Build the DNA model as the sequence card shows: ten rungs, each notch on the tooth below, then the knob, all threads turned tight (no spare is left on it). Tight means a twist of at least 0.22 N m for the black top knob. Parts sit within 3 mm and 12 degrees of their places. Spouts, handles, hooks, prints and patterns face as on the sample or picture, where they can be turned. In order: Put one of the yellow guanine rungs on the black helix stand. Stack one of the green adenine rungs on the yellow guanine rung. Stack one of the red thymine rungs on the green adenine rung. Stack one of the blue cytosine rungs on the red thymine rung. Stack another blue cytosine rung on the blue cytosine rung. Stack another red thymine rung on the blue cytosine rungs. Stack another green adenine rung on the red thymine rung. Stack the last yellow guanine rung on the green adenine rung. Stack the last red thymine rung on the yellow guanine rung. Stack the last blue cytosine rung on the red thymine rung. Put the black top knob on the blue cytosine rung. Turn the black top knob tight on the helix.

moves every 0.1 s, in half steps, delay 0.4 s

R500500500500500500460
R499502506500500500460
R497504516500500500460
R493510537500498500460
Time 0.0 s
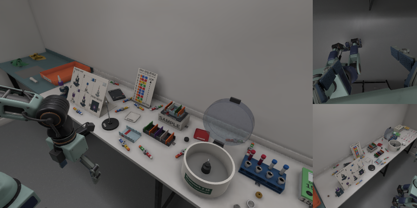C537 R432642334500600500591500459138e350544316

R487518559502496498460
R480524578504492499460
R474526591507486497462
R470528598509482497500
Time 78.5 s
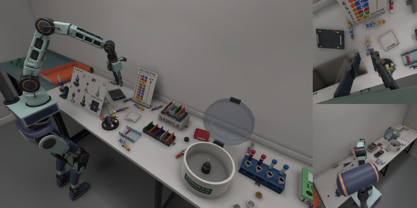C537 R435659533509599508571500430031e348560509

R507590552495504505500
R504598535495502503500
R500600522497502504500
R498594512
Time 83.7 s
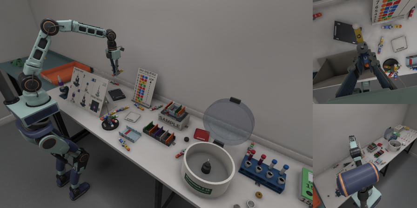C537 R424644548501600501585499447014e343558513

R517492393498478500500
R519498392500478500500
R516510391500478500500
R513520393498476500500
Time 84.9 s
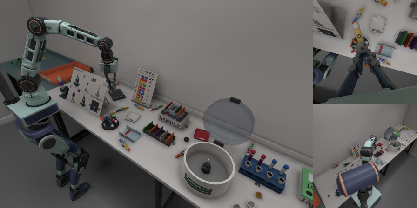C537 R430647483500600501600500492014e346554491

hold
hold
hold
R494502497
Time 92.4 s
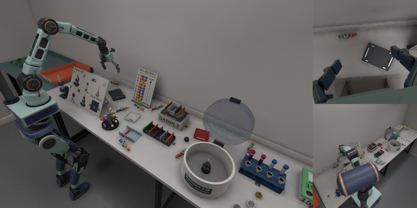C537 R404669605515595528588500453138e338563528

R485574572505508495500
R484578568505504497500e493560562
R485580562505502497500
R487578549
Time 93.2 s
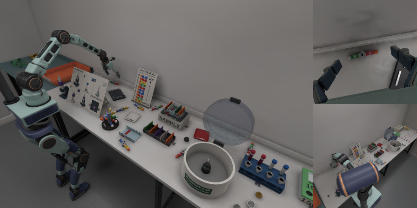C537 R398699634521592533584500446138e338586553

hold
hold
hold
R504506503
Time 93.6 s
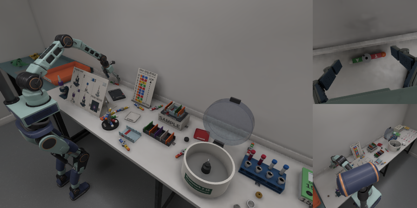C537 R396707637522592533584500446138e339592556

R505514505500502500500
R505524505500504500500
R505530505
R504536501
R502534500
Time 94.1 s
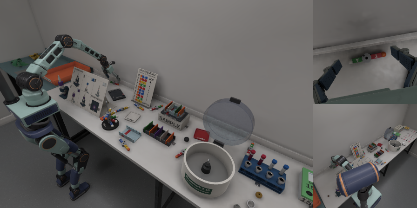C537 R397708637522592533584500446138e339593557

R498528500
R500518500
hold
hold
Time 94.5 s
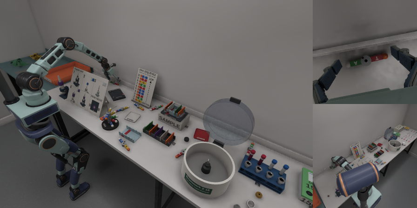C537 R398715638522592533583500445138e340598559

R500502500
R500502500498500500478
hold
hold
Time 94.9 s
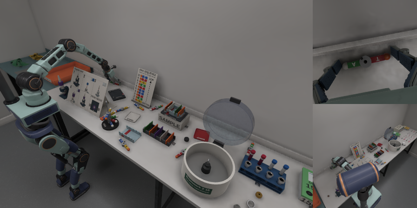C537 R398718638522592533583500445138e341600559

R502506498500502500500
hold
hold
hold
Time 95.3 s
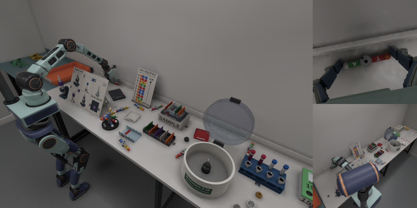C537 R397717638521592533584500445127e341599559

hold
R503502496
R501488496
R491462494
R479434494500502498500
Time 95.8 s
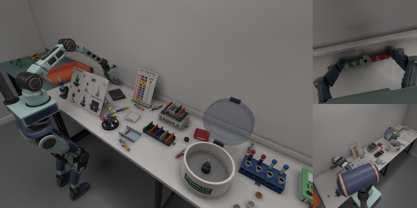C537 R397716638521592533583500445126e341599559

R472416487500504500500
R466410484498506500500
R462406483498506500500
R460404483498508500500
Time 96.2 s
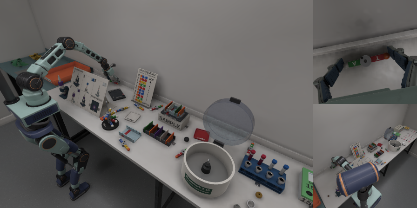C537 R395709637522592533583500444125e338593557

R462404483498508502500
R462402483500508502500
R462406483500508500500
R464406483498506500500
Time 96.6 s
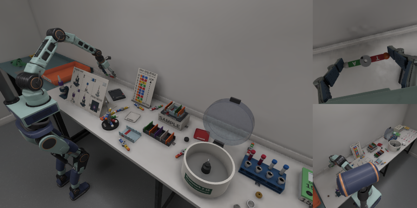C537 R387689633524592532580499440125e327578551

R470416488498506500500
R475430489
R481452493
R489470494500502500500
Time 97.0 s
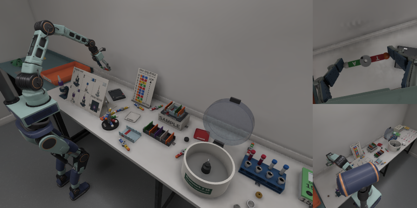C537 R379668629526592530577500436125e317566542

R496488499
hold
hold
hold
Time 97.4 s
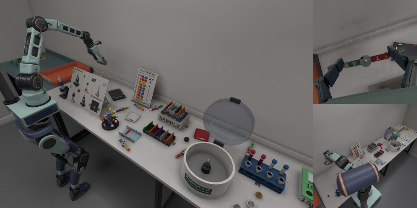C537 R375656627526592530575500434125e313561537

hold
B500499500
B499497500
B499494500
B498492500
B498490500
B497488500
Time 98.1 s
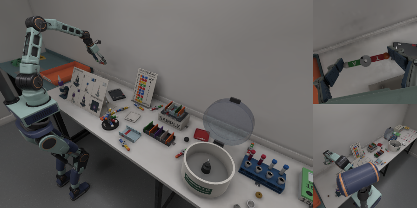C537 R375656627527592530575500434125e313561536

B496485500
B496483500
B496481500
B495479500
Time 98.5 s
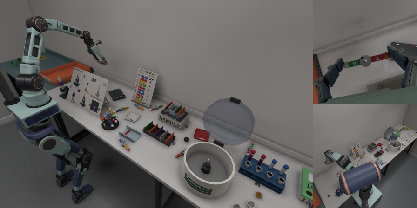C537 R378656624527592530575500434125e316561533

B494477500
B494475500
B494473500
B494472500
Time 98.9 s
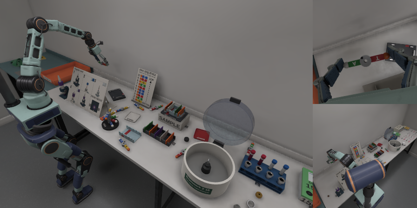C537 R382656618526592530575500434125e321561527

B493470500
B493469500
B492467500
B492466501
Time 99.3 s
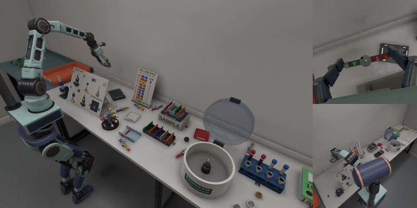C537 R390656610526592530575500434125e329561518

B492465501
B492464500
B491463500
B490461500
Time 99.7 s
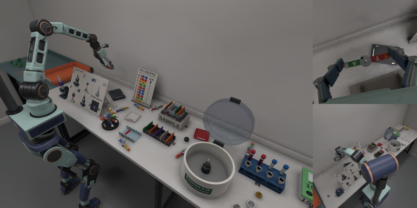C537 R400656597526592530575500434125e338561506

B491461500
B491460500
B491460500
B490460500
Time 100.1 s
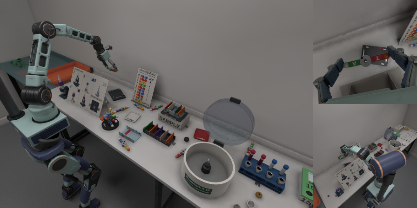C537 R410656584526592530575500434125e349561494

B490460500
B491460500
B491460500
B491460500
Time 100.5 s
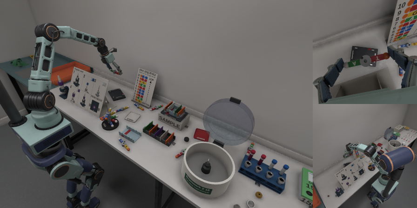C537 R420656572526592530575500434125e360561480

B490460500
B491461500
B491462501
B491462501
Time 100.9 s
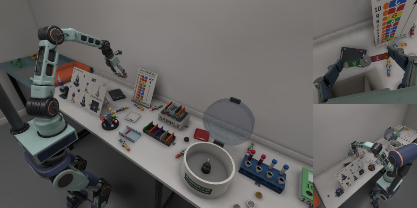C537 R432656558526592530575500434125e372561466

B491462500
B492464500
B492465500
B492467500
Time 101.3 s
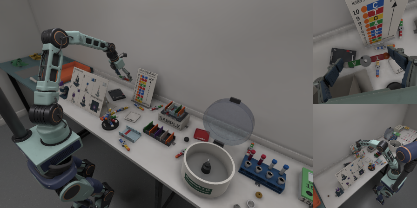C537 R444656543526592530575500434125e383561452

B492468500
B493469500
B493470500
B493472500
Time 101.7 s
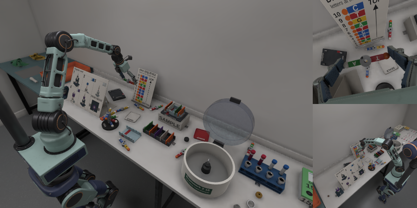C537 R453656533526592530575500434125e393561440

B494474500
B495476500
B495477500
B495480500
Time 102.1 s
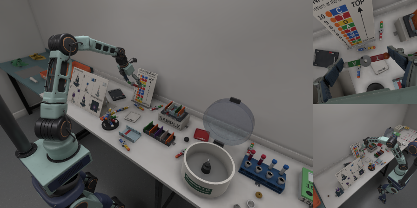C537 R462656522526592530575500434125e401561430

B495482500
B496484500
B497486500
B498488500
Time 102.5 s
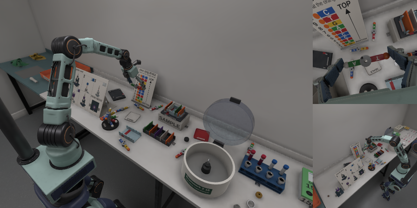C537 R469656513526592530575500434125e408561422

B498490500
B498493500
B499496500
B499498500
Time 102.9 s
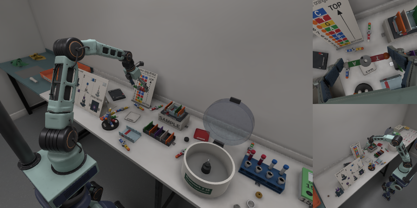C537 R473656508526592530575500434125e412561417

hold
hold
hold
hold
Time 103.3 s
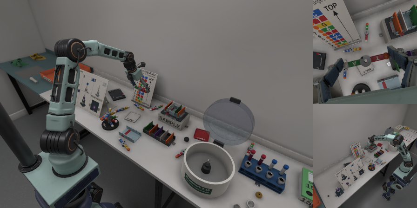C537 R475656507526592530575500434125e413561416

hold
R491498496
R479498492
R462494485500504500500
R445488480500506500500
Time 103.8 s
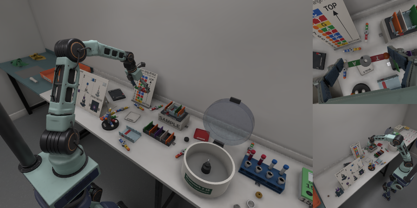C537 R475656506526592530575500434125e413561416

R427484475500512500500
R414482470498516500500
R411480466498516500500
R411480464498516500500
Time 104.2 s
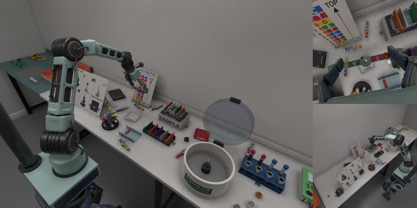C537 R469655504527592529574500433125e408558412

R413484462500518500500
R412490460500518500500
R410500455498518500500
R417512455498518500500
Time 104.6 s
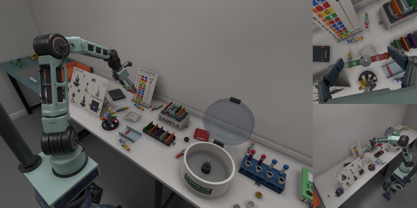C537 R450651497530592527566500425125e398553402

R434522462
R449528468500506502500
R469526480
R485522491
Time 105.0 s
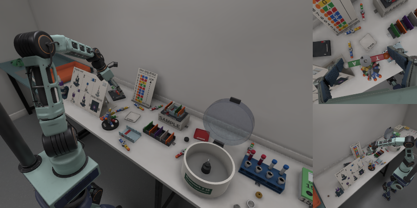C537 R431650488534591523556500417125e392550393

R494514497
hold
hold
hold
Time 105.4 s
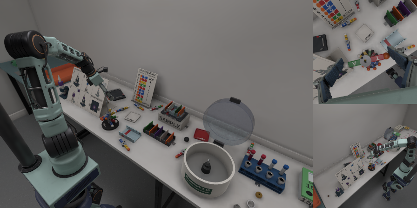C537 R421656482534592521552500415125e390549391

R496506499
R494514497500498500500
R494520497
R496520499
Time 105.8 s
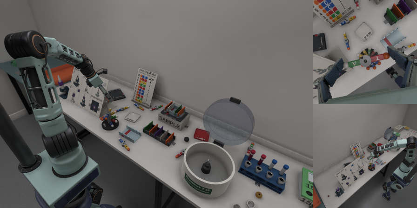C537 R421656482534592521552500415125e390549391

R496518499
R498516500
R500514500
R500514500
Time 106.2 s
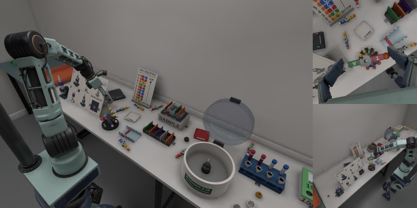C537 R420660482534592521553500415125e389550392

hold
R502504502
hold
hold
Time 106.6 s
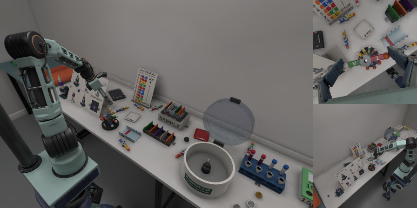C537 R420663481534592521553500415125e388550394

R500508502
R500522500
R500544500
R500562500
R500574502e472528544
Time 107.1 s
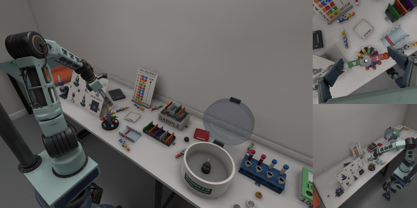C537 R420664481534592521553500415125e388551394

R500574502e471530548
R500562502e478526541
R502546500e488520530
R502530500
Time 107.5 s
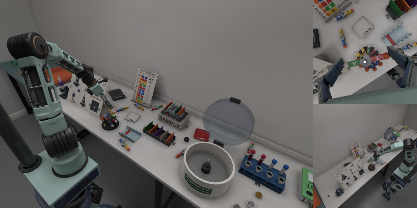C537 R420674481534592521553500415125e384555401

R500518502
R500508502
hold
hold
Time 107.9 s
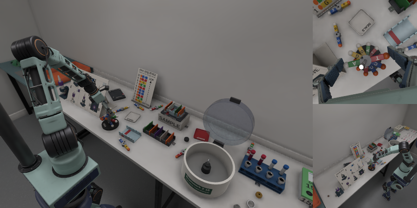C537 R420687481534592521553500415125e380559408

R500502502500500500500
hold
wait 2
R500500500
hold
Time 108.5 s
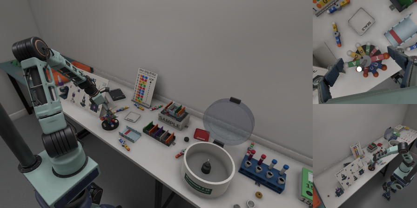C537 R420688481534592522553501415125e380560408

hold
hold
R500500500500500500512
hold
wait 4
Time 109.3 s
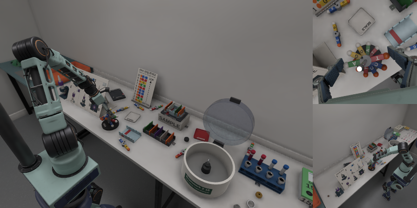C537 R420688481534592522553501415132e380559408

R504492503
R509484506498500500500
R529474517
R550468529500500500460
R572472541500498500460
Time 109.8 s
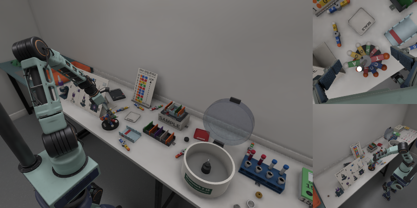C537 R420687481534592522553500415138e380559408

R587482550500494500460
R592494553502492498460
R594500551502492498460
R596506554502490498460
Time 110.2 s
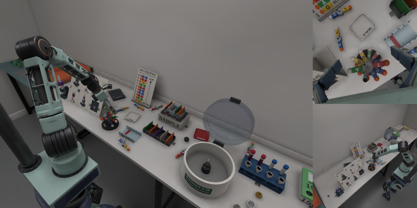C537 R428681486534592521553500415134e387559410

R596512554502490498460
R594516553503490496467
R590516551505492497500
R590520551504492499500
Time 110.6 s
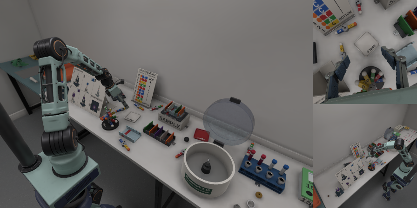C537 R448680497534591523558499418081e399563419

R592524551502490498500
R591528549502490498500
R589532548505490497500
R589536548505492497500
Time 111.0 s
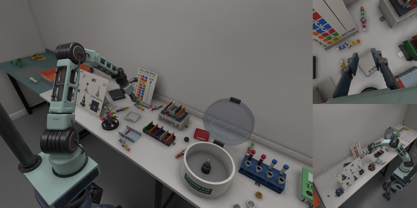C537 R468684509533590526563499422041e414571428

R585540548504492499500
R574546542502492498500
R556546530502494498500
R531538520
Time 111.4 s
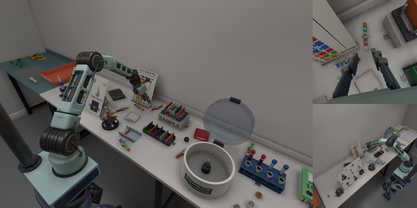C537 R488690519533590530568499427041e430584434

R513526508
R502514502
hold
hold
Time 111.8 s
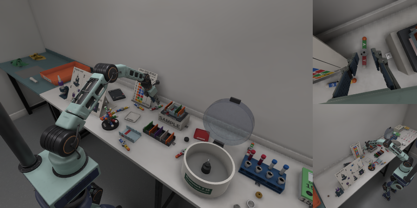C537 R504700527532589532572500430041e440599438

hold
R491504503500502500500
R487510504500504500500
R489522506
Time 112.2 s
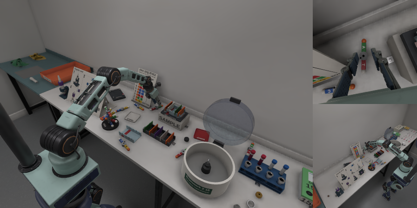C537 R504702528532589533572500430041e441600438

R495530507500502500500
R503534507
R507532507
R509526506
